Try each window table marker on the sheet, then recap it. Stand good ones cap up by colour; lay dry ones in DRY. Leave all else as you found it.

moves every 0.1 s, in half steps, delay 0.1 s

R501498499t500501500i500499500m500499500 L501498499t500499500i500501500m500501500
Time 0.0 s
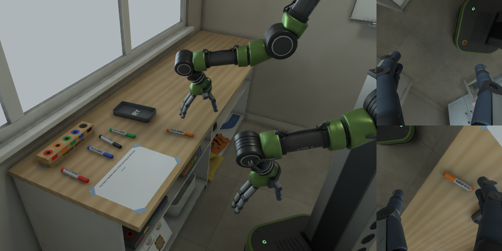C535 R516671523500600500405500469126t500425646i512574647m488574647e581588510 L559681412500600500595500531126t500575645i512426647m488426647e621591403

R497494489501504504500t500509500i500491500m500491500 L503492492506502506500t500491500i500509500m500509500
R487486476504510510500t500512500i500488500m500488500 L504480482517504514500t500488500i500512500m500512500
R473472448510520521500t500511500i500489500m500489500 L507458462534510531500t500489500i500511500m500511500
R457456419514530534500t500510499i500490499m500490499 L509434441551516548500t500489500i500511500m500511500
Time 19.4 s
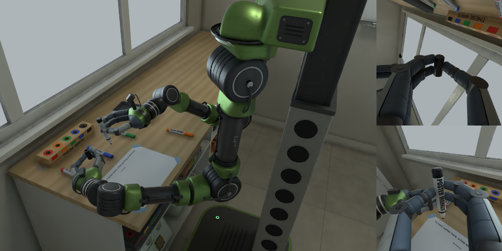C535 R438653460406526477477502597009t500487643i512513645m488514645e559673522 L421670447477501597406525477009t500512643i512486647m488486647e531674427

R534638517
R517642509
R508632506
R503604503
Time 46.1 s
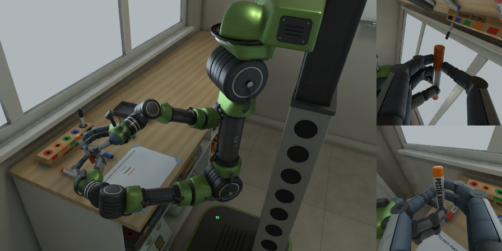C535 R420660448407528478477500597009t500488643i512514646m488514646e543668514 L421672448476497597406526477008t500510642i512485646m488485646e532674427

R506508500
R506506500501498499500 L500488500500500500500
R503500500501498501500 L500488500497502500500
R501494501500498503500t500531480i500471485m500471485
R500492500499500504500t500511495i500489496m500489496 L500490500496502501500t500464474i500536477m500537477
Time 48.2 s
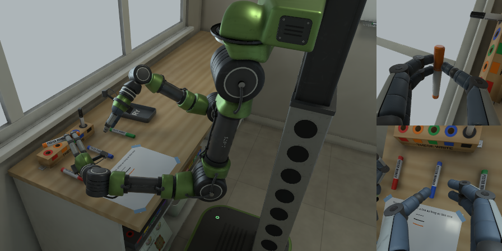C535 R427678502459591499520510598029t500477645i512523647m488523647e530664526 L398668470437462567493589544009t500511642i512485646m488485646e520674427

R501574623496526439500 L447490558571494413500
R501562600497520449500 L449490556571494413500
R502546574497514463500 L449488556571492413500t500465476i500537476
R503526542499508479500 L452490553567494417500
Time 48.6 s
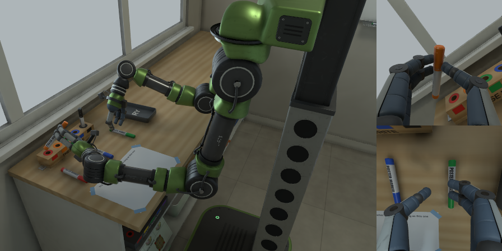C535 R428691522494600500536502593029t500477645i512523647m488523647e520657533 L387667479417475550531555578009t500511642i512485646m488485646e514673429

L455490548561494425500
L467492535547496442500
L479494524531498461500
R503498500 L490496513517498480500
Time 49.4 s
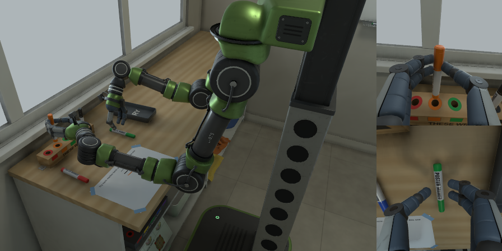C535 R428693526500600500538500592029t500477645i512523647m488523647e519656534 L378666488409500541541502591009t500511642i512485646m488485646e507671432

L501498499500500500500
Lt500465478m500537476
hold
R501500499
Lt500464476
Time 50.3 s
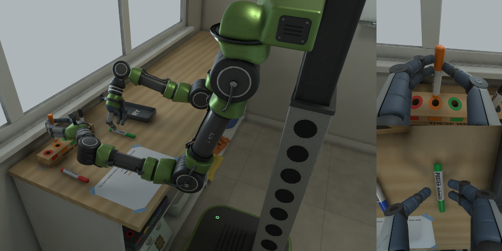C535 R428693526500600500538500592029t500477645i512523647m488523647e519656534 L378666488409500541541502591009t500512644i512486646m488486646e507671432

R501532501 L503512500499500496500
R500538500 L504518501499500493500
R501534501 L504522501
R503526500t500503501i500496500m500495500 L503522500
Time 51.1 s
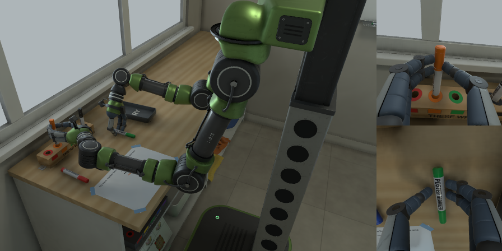C535 R428701526500600500538500592021t500480646i512518647m488518647e520657534 L379672488409504541541500591009t500512644i512486646m488486646e507671432

Ri500495500m500495500
Rt500505500i500495500m500495500
Rt500501500i500494500m500497500
Rt500518492i500487495m500487495
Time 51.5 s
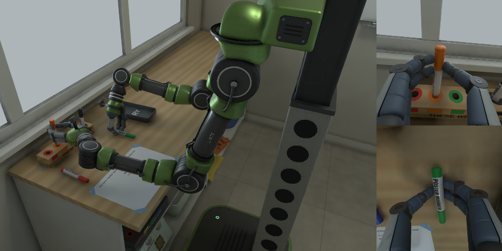C535 R428701526500600500538500592014t500483646i512514647m488514647e520657534 L379672488409504541541501591009t500512644i512486646m488486646e507671432

Rt500534479i500474486m500474486
Rt500543467i500465478m500465478
hold
Rt500540470i500465478m500464478
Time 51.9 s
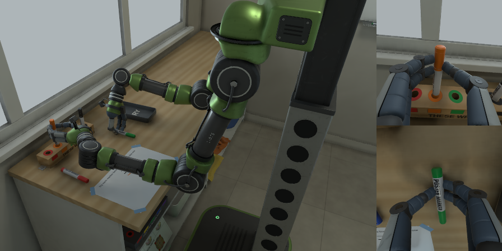C535 R428701526500600500538500592009t500487644i512513646m488513646e520657534 L379672488409504541541501591009t500512644i512486646m488486646e507671432

hold
L503506500
L503516500
L501530499
L500536500t500469482i500531482m500530483
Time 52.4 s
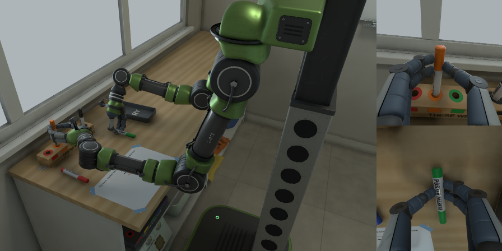C535 R428701526500600500538500592009t500487644i512513646m488513646e520657534 L379674488409504541541501591009t500512644i512486646m488486646e507671432

L500532500t500487495i500513495m500512495
L501522501t500501500i500499500m500499500
L503512500t500502500i500498500m500498500
Lt500502500i500497500m500497500
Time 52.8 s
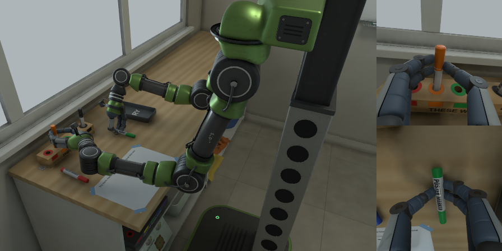C535 R428701526500600500538500592009t500487644i512513646m488513646e520657534 L379679488409504541541501591013t500514644i512484646m488484646e507671432

L510500496t500503500i500497500m500497500
L520498492t500505500i500496500m500496500
L541496482496500504500t500506500
L557496472491500511500t500505501i500497500m500497500
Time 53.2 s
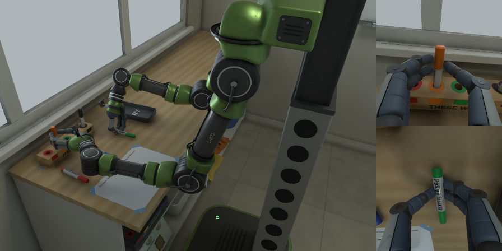C535 R428701526500600500538500592009t500487644i512513646m488513646e520657534 L381680487409504541541501591021t500518644i512480646m488481646e510672431

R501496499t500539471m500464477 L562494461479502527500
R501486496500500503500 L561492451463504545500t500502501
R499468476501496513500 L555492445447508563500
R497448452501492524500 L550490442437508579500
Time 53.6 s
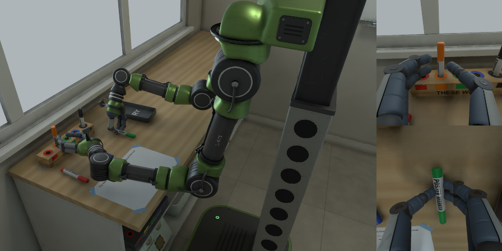C535 R427699525498600500538500593009t500487644i512513646m488513646e520657534 L392679478411491544540529587027t500523645i512478646m488479646e521674428

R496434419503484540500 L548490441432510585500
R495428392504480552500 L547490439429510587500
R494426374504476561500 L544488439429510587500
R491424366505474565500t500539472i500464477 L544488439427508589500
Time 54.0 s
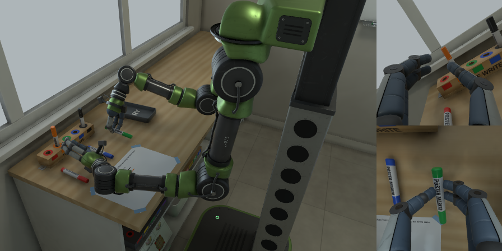C535 R426689511474597501528507596009t500487644i512513646m488513646e529663527 L400677469422471556520572566027t500523646i512478646m488479646e526674427

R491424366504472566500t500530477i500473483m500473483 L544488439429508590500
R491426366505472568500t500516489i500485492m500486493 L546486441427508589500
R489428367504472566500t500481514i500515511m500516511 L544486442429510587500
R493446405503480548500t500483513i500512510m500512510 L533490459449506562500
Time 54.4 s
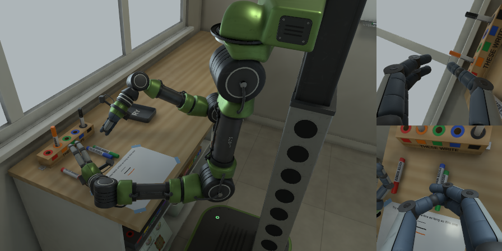C535 R423676487439579496508511599000t500508633i512494638m488494637e538667521 L408674459444463575476593528027t500523646i512478646m488478646e528674426

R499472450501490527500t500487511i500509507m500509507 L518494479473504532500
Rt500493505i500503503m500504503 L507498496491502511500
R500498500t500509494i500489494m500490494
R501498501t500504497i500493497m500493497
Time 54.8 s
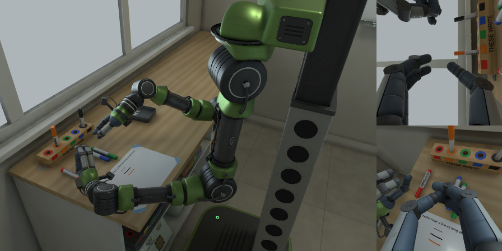C535 R422670477427568493500510599000t500507638i512496642m488496642e540667520 L411674455454467582458590513027t500523646i512478646m488478646e528674426

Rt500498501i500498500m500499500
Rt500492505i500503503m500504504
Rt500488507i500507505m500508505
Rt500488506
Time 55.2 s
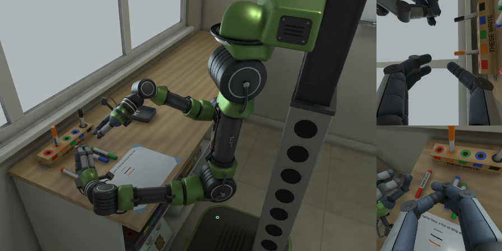C535 R422670477427568493500511599000t500507638i512495643m488495643e540667520 L411674455454466582458590513027t500523646i512478646m488478646e528674426

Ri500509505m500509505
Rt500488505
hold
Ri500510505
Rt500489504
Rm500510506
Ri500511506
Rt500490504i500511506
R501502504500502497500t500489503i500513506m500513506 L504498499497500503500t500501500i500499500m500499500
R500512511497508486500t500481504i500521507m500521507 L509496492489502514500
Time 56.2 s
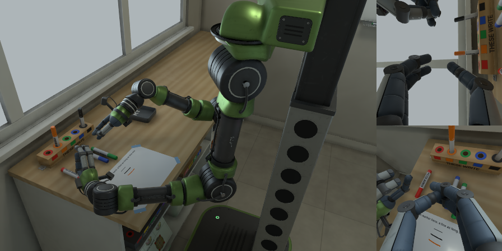C535 R422670478427568493500511599000t500503637i512492643m488493643e540667520 L411674455454466582457590513028t500523646i512478646m488478646e528674426

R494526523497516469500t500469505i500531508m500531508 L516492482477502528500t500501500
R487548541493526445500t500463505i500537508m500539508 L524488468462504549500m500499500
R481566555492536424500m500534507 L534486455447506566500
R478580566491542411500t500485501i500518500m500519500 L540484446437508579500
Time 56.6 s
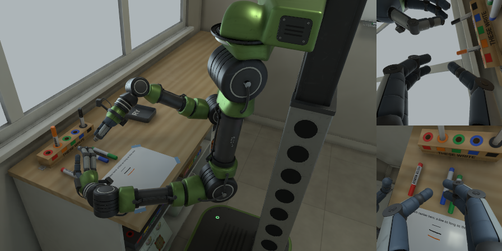C535 R420679484449586499517511598037t500470642i512524650m488524650e530663519 L415672450464474589436577497030t500524646i512477646m488477646e529674426

R480578565491542411500t500496501i500508499m500508499 L543484446435508582500
R486564556490536425500 L538484454439506575500
R491546542493526445500t500501502i500501499m500501499 L533486462450504561500
R498524524496516470500i500500499m500499499 L523490477469504539500
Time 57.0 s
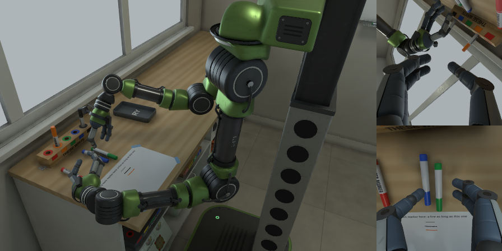C535 R418692494494600501542502591048t500466643i512531649m488532649e513651521 L421671441475495597409536478030t500524646i512477646m488477646e530674426

Rt500502502i500500499m500499499 L514494489484502521500
Ri500500499m500499499 L507496496494502508500
R501498501500500500500 L504498499
hold
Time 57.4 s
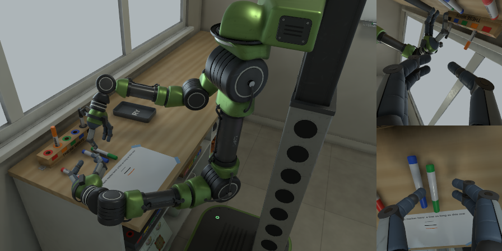C535 R418693495500600500545500589046t500468645i512531648m488530648e511649521 L423670440476500597406526477030t500524646i512477646m488477646e531674426

Ri500500499
hold
R501502501t500501500i500499499m500500499
R503510503
R503520503
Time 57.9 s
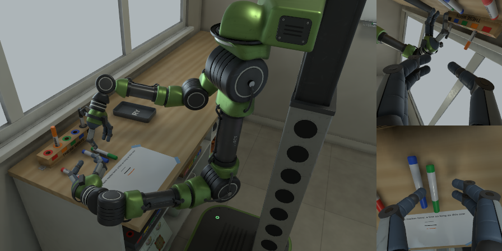C535 R417694495500600500545500589044t500469645i512530647m488530647e510649521 L423670440476500597406526477030t500524646i512477646m488477646e530674426

R503528503
R503532503
R504528501
R503522500t500505500i500494500m500494500
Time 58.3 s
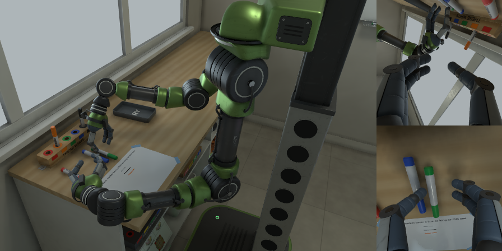C535 R418698495500600500545500589044t500469645i512530646m488530647e511650521 L423670440476500597406526477030t500524646i512477646m488477646e530674426

R503516500t500511500i500488500m500488500
R503512500t500511500i500488500m500488500
R501508501t500502500i500498500m500498500
Rt500515495i500488496m500488496
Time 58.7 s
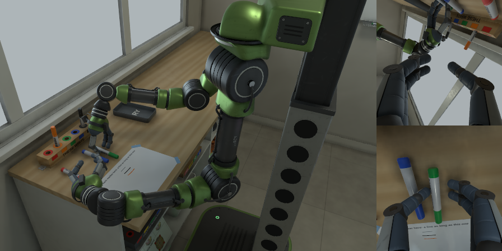C535 R418701495500600500545500589024t500479645i512520647m488520647e511650521 L423670440476500597406526477030t500524646i512477646m488477646e530674426

Rt500530485i500476490m500476490
Rt500541472i500465482m500465482
Rt500533478i500471485m500471485
Rt500533477i500468483m500468483
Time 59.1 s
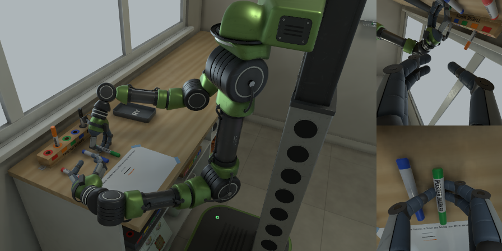C535 R417702495500600500545500589009t500488641i512515644m488515644e511650521 L423670440476500597406526477030t500524646i512477646m488477646e530674426

Rt500532478i500467482m500467482
hold
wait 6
R503492500499498501500
R503480494500498506500
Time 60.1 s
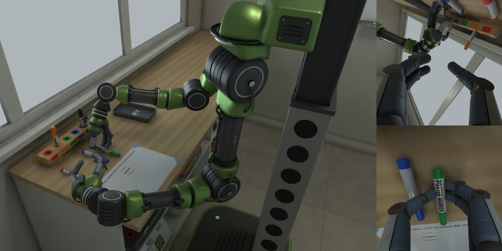C535 R418702495500600500544500590009t500488641i512515645m488515645e511650521 L423670440476500597406526477030t500524646i512477646m488477646e530674426

R504458479501492518500
R506436458505486534500
R507416431507474555500t500532479i500467481m500467481
R510402408508466574500
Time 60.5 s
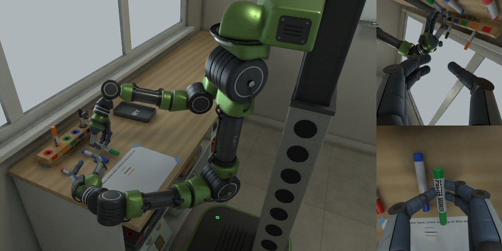C535 R417692489482598501536505593009t500488641i512515645m488515645e518655519 L423670440476500597406526477030t500524646i512477646m488477646e530674426

R512396395509462586500
R512394390509460592500
R509396387509458595500
R508398388509458595500
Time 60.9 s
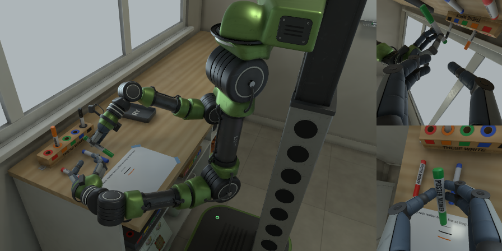C535 R418673469434575496508512599009t500488641i512515645m488515645e533664515 L423670440476500597406526477030t500524646i512477646m488477646e530674426

R506402393509460592500
R506410404508464585500
R503430426505472565500 L500498508
R503452452504482544500t500531480i500466480 L497498517t500499500
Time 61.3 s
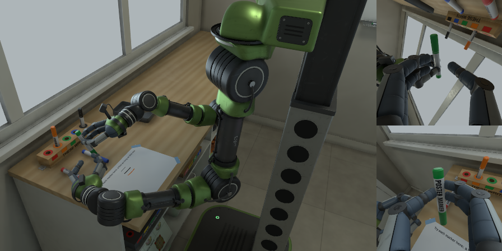C535 R418656451407532480480503598009t500488641i512514645m488515645e540667513 L423670440476500597406526477030t500524646i512477646m488477646e530674426

R502474473501490524500 L497498528i500501500m500501500
L496498535
L497498531
L497498523
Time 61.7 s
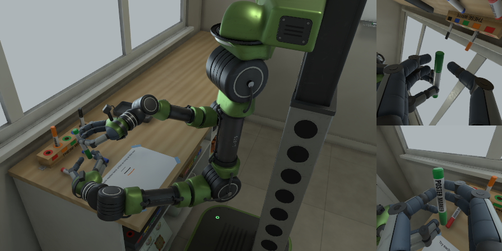C535 R418654448406525477477501597009t500488641i512514645m488515645e541667513 L422670445476500597406526477028t500523646i512478646m488478646e531674427

hold
hold
hold
L501498507500500503500t500496500i500503500m500504500
L500498511499500504500t500495500i500504500
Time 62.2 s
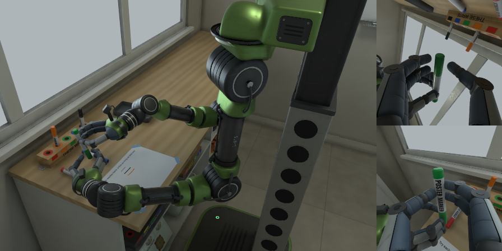C535 R418654448406525477476501597009t500488641i512514645m488515645e541667513 L421670447476500597406526477027t500522646i512479646m488479646e531674427

Lt500495500m500504500
Lt500495500i500504500m500505500
Rt500531481m500466480 L501498501t500495500i500504500
Lt500495500i500504500m500505500
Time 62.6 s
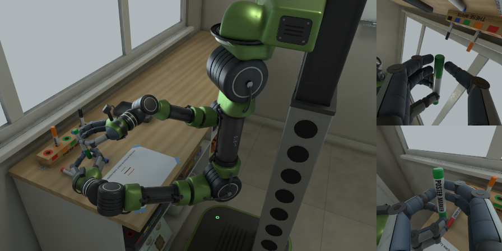C535 R418654448406525477477501597009t500488641i512514645m488514645e541667513 L421670448476500597406524477015t500516646i512483646m488484646e532674427

R503496500 Lt500499500i500504500m500505500
Lt500491496i500506498m500506498
R501490501 Lt500473485i500519491m500520490
R499482501 Lt500460471i500531483m500531482
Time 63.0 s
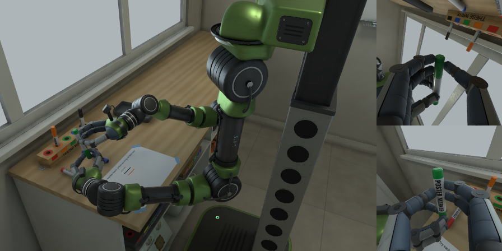C535 R418653448406525477476501597009t500488641i512514645m488514645e540667513 L421670448476500597406524477011t500514645i512485646m488486646e532674427

R494468500 Lt500459468i500534480m500535479
R493458499 Lt500460469
R490448499 Lt500461471m500535479
R493456499 Li500535480
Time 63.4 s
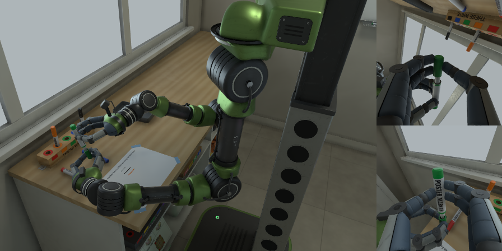C535 R416647448406525477476501597009t500488641i512514645m488514645e538665512 L421670448476500597406525477009t500512643i512485646m488486646e532674427

R494462500
R496470501
hold
hold
